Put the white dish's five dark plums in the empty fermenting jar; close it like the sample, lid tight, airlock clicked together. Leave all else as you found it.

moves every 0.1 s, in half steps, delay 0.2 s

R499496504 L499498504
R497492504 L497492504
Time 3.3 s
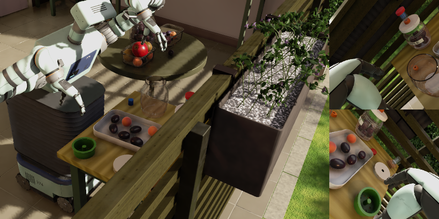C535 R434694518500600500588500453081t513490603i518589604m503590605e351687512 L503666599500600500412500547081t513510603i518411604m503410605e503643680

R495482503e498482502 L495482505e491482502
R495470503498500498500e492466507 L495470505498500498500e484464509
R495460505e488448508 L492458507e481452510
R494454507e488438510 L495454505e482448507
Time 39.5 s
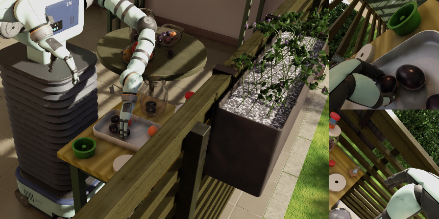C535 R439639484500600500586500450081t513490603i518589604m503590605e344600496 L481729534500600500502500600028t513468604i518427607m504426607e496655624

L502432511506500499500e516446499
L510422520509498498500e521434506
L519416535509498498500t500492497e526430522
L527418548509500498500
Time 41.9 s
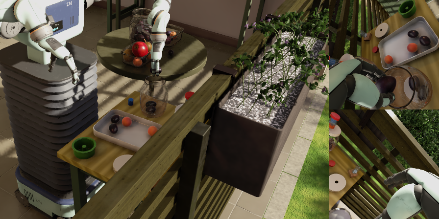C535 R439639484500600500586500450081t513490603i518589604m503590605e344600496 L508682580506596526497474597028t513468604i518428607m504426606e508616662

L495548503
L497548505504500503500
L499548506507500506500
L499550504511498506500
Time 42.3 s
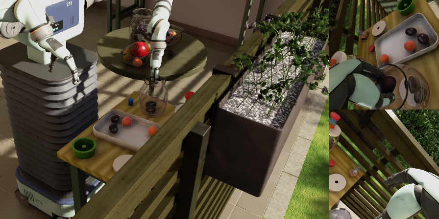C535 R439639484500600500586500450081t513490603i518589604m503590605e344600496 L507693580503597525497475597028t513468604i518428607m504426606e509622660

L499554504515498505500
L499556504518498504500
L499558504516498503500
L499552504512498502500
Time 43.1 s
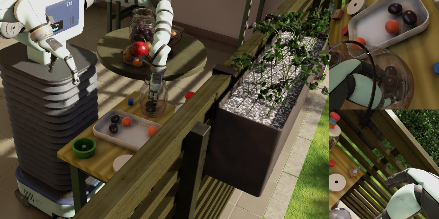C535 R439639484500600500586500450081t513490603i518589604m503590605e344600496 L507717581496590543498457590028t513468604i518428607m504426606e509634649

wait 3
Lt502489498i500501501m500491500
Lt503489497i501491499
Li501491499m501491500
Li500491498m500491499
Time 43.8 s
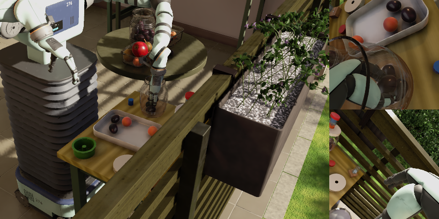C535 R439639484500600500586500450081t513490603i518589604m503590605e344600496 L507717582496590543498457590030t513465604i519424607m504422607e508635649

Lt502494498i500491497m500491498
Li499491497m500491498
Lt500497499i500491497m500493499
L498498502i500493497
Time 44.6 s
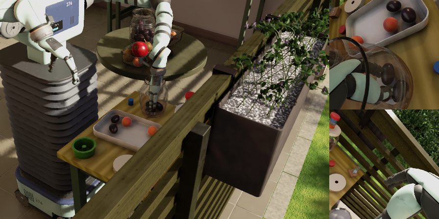C535 R439639484500600500586500450081t513490603i518589604m503590605e344600496 L507717581496590543498457590039t515456600i519403601m504404604e508635649

hold
Lt499506502
hold
hold
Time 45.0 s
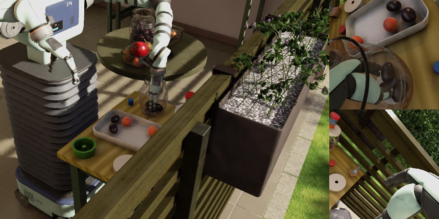C535 R439639484500600500586500450081t513490603i518589604m503590605e344600496 L507717581496590543498457590043t515456600i519399599m503401604e508635649

Lt499503501
hold
hold
hold
hold
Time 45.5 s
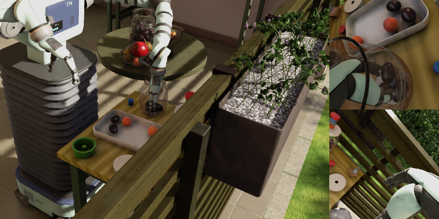C535 R439639484500600500586500450081t513490603i518589604m503590605e344600496 L507717581496590543498457590050t514462603i519399598m503401604e508635649

hold
L499476504506500499500
L498454508512500501500
L496444507516500501500
L497444505518500502500
L499448504518498502500
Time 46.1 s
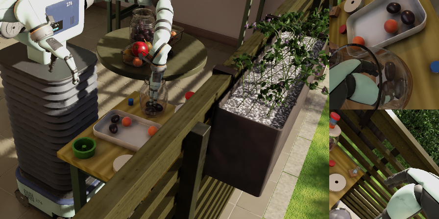C535 R439639484500600500586500450081t513490603i518589604m503590605e344600496 L507710582495586550498450586050t514462603i519399598m503401604e508629647

L499452504520498502500
L497452504520500502500
L497448504520500500500
L497440504518500500500
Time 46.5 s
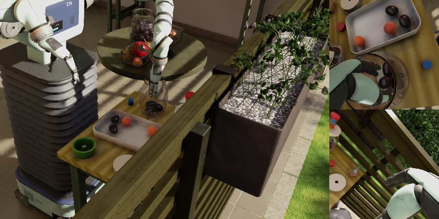C535 R439639484500600500586500450081t513490603i518589604m503590605e344600496 L506699583494578562498438578049t514461602i519399598m503401604e507622642

L497434504514500501500t500501500
L497430505512500501500
L502428509510500500500e488454491
L523434519506500499500
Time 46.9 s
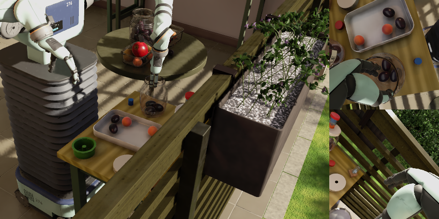C535 R439639484500600500586500450081t513490603i518589604m503590605e344600496 L506685584494570571498429570050t513462602i519399598m503401604e505613638

L544448532
L564478544502500500500
L577504553
L578516555
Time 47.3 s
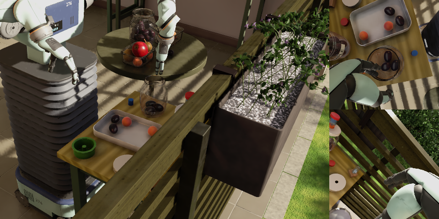C535 R438639484501600500586500450081t513490603i518589604m503590605e344600496 L515674590494568573498427568050t513462602i519399598m503401604e505607643

L575518552
L561514541
L544510532
L523504519
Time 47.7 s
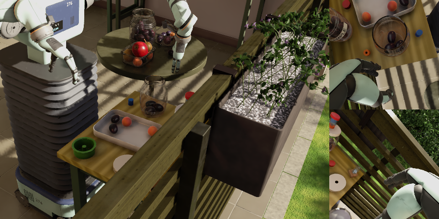C535 R439639484500600500586500450081t513490603i518589604m503590605e344600496 L531679600493568573498427568050t513462602i519399598m503401604e507613649

hold
hold
hold
hold
hold
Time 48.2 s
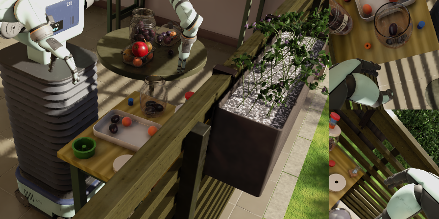C535 R439639484500600500586500450081t513490603i518589604m503590605e344600496 L534679603494568573498427568050t513462602i519399598m503401604e507614650

L498498500
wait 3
Rt500513501i501512494m500510498
Rt500522502
Rt500535500
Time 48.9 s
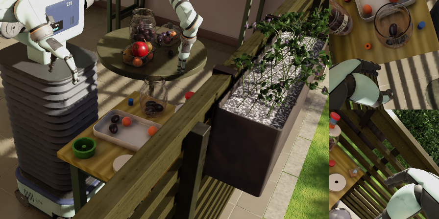C535 R439639484500600500586500450081t513490603i518589604m503590605e344600496 L534679602494568573498427568050t513462602i519399598m503401604e507614649

Rt501535498
Rt501529497
hold
Rt501508498
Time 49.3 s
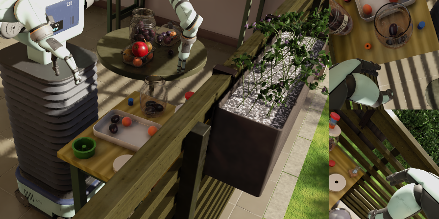C535 R439639484500600500586500450058t513527605i519597600m503599603e344600496 L534679602494568573498427568050t513462602i519399598m503401604e507614649

hold
hold
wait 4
R497494505
hold
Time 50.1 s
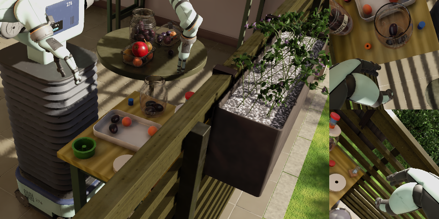C535 R439639484500600500586500450047t514539602i519598600m503599603e344600496 L534679602494568573498427568050t513462602i519399598m503401604e507614649

hold
R497496504
R496498501
R493508492
R490524480500502498500
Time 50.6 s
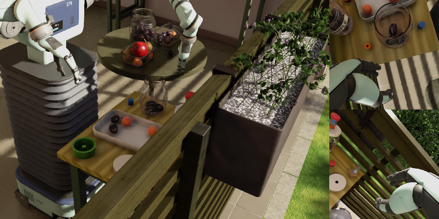C535 R438639484500600500586500450047t514539602i519598600m503599603e343601496 L534679602494568573498427568050t513462602i519399598m503401604e507614649

R488544471503502496500
R488564469505500497500e489548483
R492582472504496499500e494566478
R503600486504490499500e501576478
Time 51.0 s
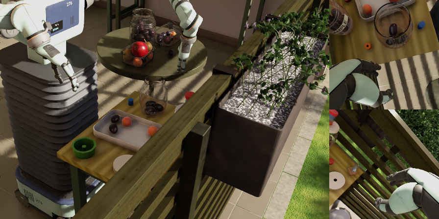C535 R437647479502600502586499449047t514539602i519598600m503599603e341609493 L534679602494568573498427568050t513462602i519399598m503401604e507614649

R517618508504484499500e513586476
R534628534504476499500e530592474
R548630561504468501500e550598476
R559626590504460501500e561596480
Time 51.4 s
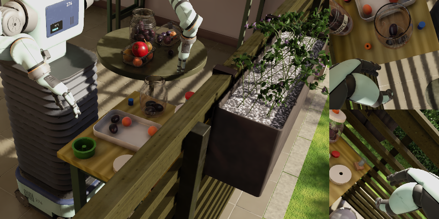C535 R439671477502600506591500457047t514539602i519598600m503599603e344627488 L534679602494568573498427568050t513462602i519399598m503401604e507614650

R566616614500454500500e575586485
R563602630498450500500e586574491
R555584638496448497500e589558496
R543568636495448497500e585544502
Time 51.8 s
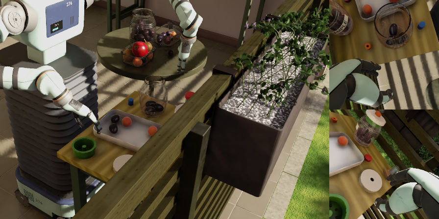C535 R453699498499600508599502488047t514539602i519599600m503599603e360646484 L534679602494568573498427568050t513462602i519399598m503401604e507614650

R530552621493452496500e579532504
R518538600493460496500e566518506
R509528575496470497500e550514506
R502514547498480498500e532508505
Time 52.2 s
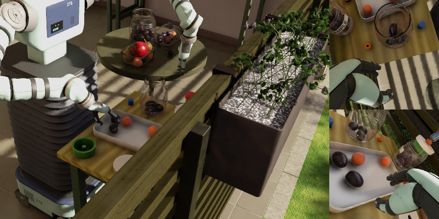C535 R461714525499600502597500525047t514539602i519599600m503599603e377653485 L534680602494568573498427568050t513462602i519399598m503401604e507614650

R499504522498490500500
R499498506
hold
hold
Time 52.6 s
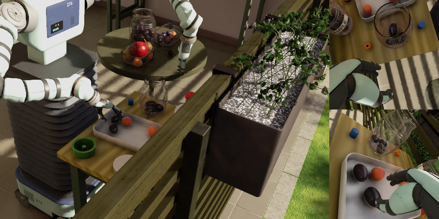C535 R462717534500600500593500538047t514539602i519599600m503599603e381654486 L534679602494568573498427568050t513462602i519399598m503401604e507614650

hold
hold
R500498500
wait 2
R498500502t500501500
R499516504500506500500t500501499
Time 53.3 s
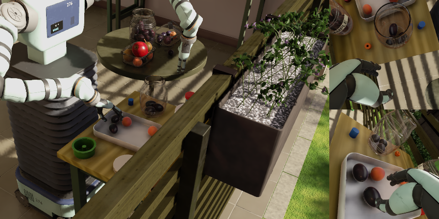C535 R462717534500600500593500537048t514539602i519600599m503599603e381654486 L534679602494568573498427568050t513462602i519399598m503401604e507614650

R499534504500510500500
R499540504500508500500
R499536504t500501500
R497530504500502498500
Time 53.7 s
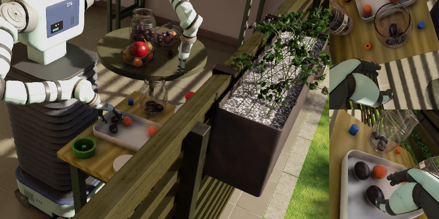C535 R462723534499600500594500533047t514540601i519600599m503599603e381660488 L534679602494568573498427568050t513462602i519399598m503401604e507614650

R498524502
R498512502
hold
R500498502
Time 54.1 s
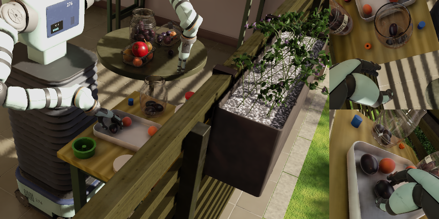C535 R462729534500600501595500532046t514541601i519600599m503599603e380664489 L534679602494568573498427568050t513462602i519399598m503401604e507614650

Rt500499500
Ri500494503m500493502
Ri500492504m500491502
Ri500492504m500491502
Ri501491504m500491502
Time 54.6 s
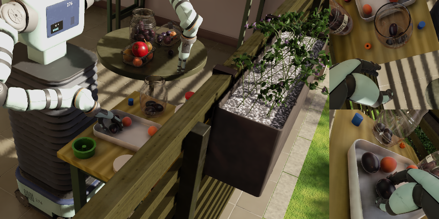C535 R462730534500600500595500532041t514540601i519594602m503594605e380664489 L534679602494568573498427568050t513462602i519399598m503401604e507614650

Rt500501500i501491503m500491501
Ri501491503m500491501
Ri500491502m500492500
Ri499491502m500494500
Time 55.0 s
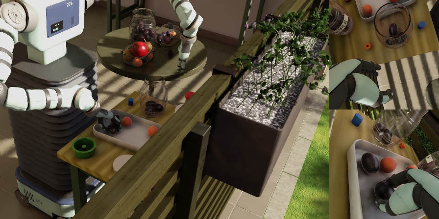C535 R462729534500600500595499532033t514538602i520585606m503583606e380664489 L534679602494568573498427568050t513462602i519399598m503401604e507614650

Rt500502499i498491502m500492500
Ri498491501m500491500
Rt499503499i497491502m500491500
Rt499505498i498493501m500492499
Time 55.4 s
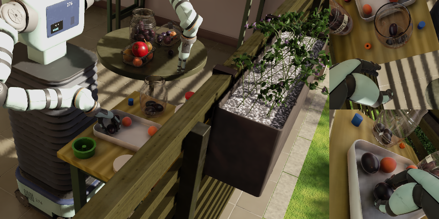C535 R462729534500600501595499532030t514536603i518579607m503577607e380664489 L534679602494568573498427568050t513462602i519399598m503401604e507614650

hold
R498496500
R498476500
R500454502
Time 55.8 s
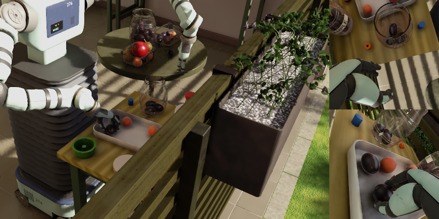C535 R462729534500600501595500532029t513534604i517577607m503575606e380664489 L534679602494568573498427568050t513462602i519399598m503401604e507614650

R501436504497500504500
R505422507497502505500
R515410515496502507500
R525404528496500509500
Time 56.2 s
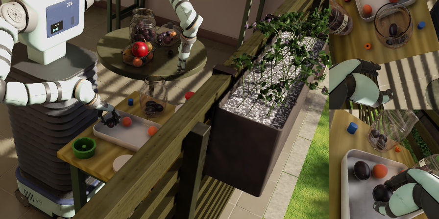C535 R463717535498600499595502531029t513534604i517576608m503574606e382656487 L534679602494568573498427568050t513462602i519399598m503401604e507614650

R537408538496500509500
R549416549496502509500
R556426557496502509500
R561434562496500507500
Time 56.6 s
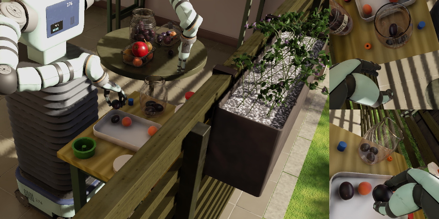C535 R471697542491600496595510530029t513534604i517576608m503574606e398646487 L534679602494568573498427568050t513462602i519399598m503401604e507614650

R566444567496500507500
R567452569496500507500
R569456570497500505500
R569460570497502505500
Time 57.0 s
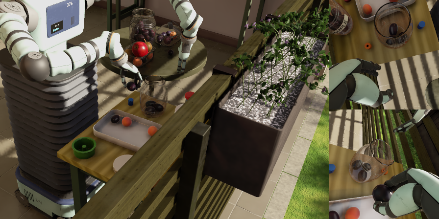C535 R485685556484598493594517529029t513534604i517576608m503574606e420638498 L534680602494568573498427568050t513462602i519399598m503401604e507614650

R567464569496502507500
R564474567496500507500
R547502549497500505500
R527524528497500504500
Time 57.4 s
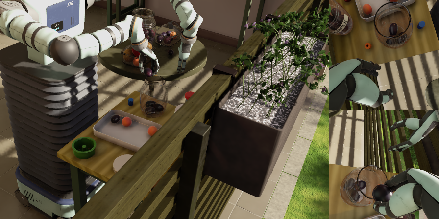C535 R500678572477597490593525528029t513534604i517576608m503574606e437631515 L534680602494568573498427568050t513462602i519399598m503401604e507614650

R510520510
hold
hold
hold
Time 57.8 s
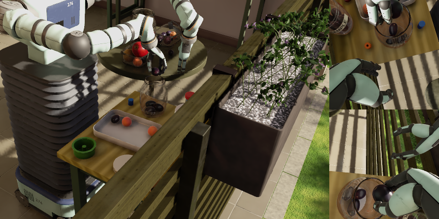C535 R504682576475596489592527528029t513534604i517576608m503574606e441633521 L534680603494568573498427568050t513462602i519399598m503401604e507614650

hold
hold
R498518500500502498500
R496538499503502496500
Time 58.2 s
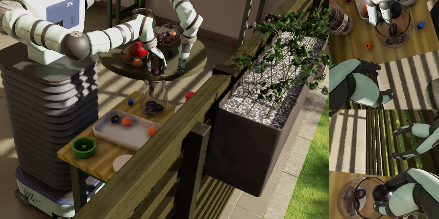C535 R504682576476596489592527528029t513534604i517576608m503574606e440633521 L534680603494568573498427568050t513462602i519399598m503401604e507614650

R494544499
R494544499502500498500
R494546501504500503500
R494548501502502509500
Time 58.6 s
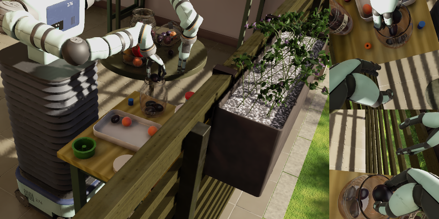C535 R504692575477597490593525527029t513534604i517576608m503574606e439639520 L534680602494568573498427568050t513462602i519399598m503401604e507614650

R494550499501502513500
R496552499501502516500
R496554499501502516500
R496554499501502515500
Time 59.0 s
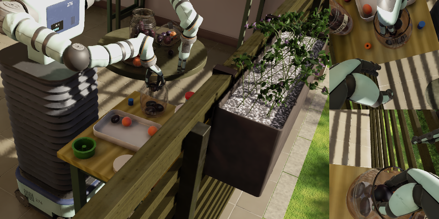C535 R503704575468594492590533527029t513534604i517576608m503574606e440646524 L534680603494568573498427568050t513462602i519399598m503401604e507614650

R496550499501502513500
R494544499500502508500
R496524499499500504500
hold
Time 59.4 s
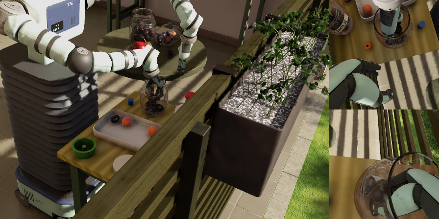C535 R502715575458591493587542526029t513534604i517576608m503574606e441652530 L534680603494568573498427568050t513462602i519399598m503401604e507614650

hold
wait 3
R496496497
hold
hold
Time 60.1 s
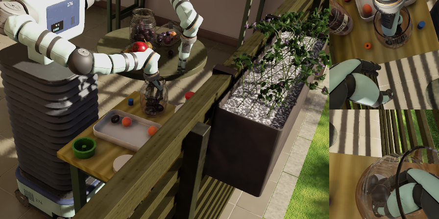C535 R502716575458590493587543526029t513534604i517576608m503574606e441653530 L534680603494568573498427568050t513462602i519399598m503401604e507614650

hold
Rt502509497i500503500m500509500
Rt503509497i501509498
Ri501509498m501509500
Rt503506498i501509497m501509499
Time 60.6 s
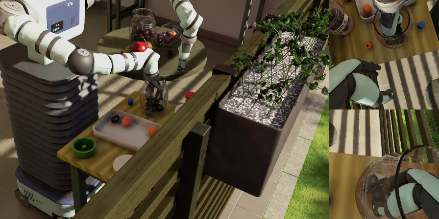C535 R502717575458590493587543526031t513536603i517579607m502579606e441653530 L534680603494568573498427568050t513462602i519399598m503401604e507614650

Rt502505498i501508497m500509499
Ri501508497m499509498
Rt500504499i500507497m499507499
Rt499502499i500507497m500505499
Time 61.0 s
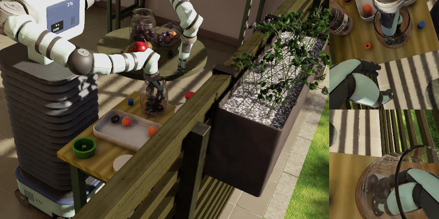C535 R502716575458590493587543526037t516541601i518591604m503590606e441653530 L534680603494568573498427568050t513462602i519399598m503401604e507614650

R496496499i500504498m500505499
Ri500501499m500506498
Rm501506498
Rm501504499
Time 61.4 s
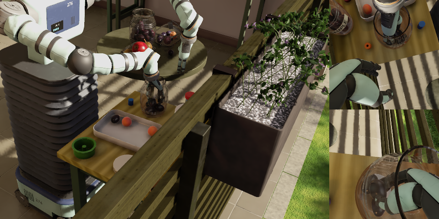C535 R502716575458590493587543526040t515544600i519598601m502597604e441653530 L534680603494568573498427568050t513462602i519399598m503401604e507614650

R496494499m500501501
R494474501499500506500m499498502
R490452500499502514500i500506497m500498501
R490442500499502516500
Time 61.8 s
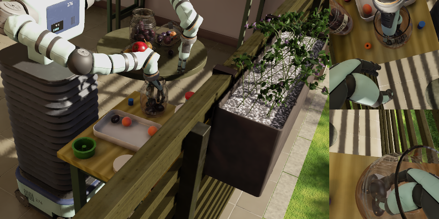C535 R502715575457590493586543526041t515544600i518594602m503601604e441651530 L534680603494568573498427568050t513462602i519399598m503401604e507614650

R492442498498502518500i501506497
R494440499498502520500
R494438499498502520500m500500499
R494438501496502518500
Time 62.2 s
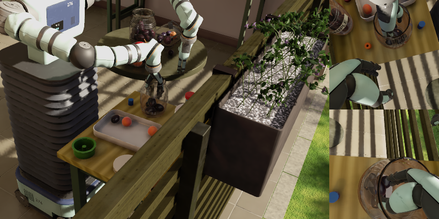C535 R500703575446584492580554524043t515544600i519600599m503600604e444644532 L534680603494568573498427568050t513462602i519399598m503401604e507614650

R494434499497502514500
R494426499498500512500
R490422498498500508500
R480426490501498496500
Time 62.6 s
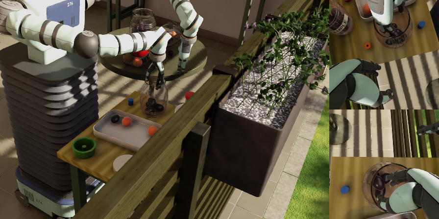C535 R499689575436576492573564521043t515544600i519601599m503599603e447635536 L534680603494568573498427568050t513462602i519399598m503401604e507614650

R464438476501496484500
R439472461503494476500
R417506448505494475500
R408524442505496475500
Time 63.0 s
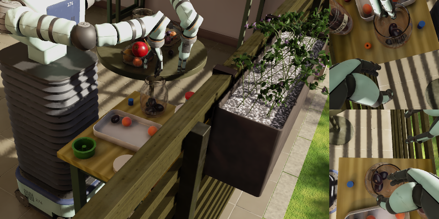C535 R494676572441580490577560523043t515544600i519601599m503599603e441628521 L534680603494568573498427568050t513462602i519399598m503401604e507614650

R411534445505496475500
R417546450505496475500 L498496502
R424560453505496475500
R436574462506494473500
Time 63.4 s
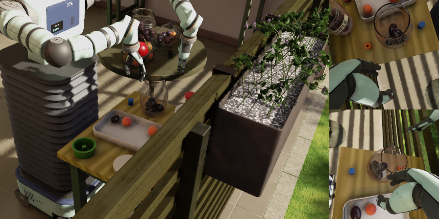C535 R476682559459591492587541528043t515544600i519601599m503600603e421636499 L534679602494568573498427568050t513462602i519399598m503401604e507614650

R449586471506494473500e400592469
R464592478506496473500
R474592486503496474500
R485578495502498482500
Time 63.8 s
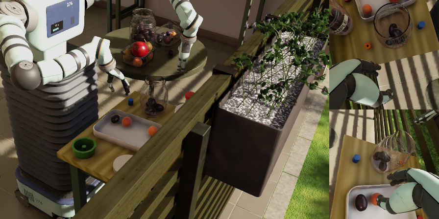C535 R464700551480598495592521533043t515544600i519601599m503600603e399655491 L534679602494568573498427568050t513462602i519399598m503401604e507614650

R494556501502500490500
R498530502
hold
hold
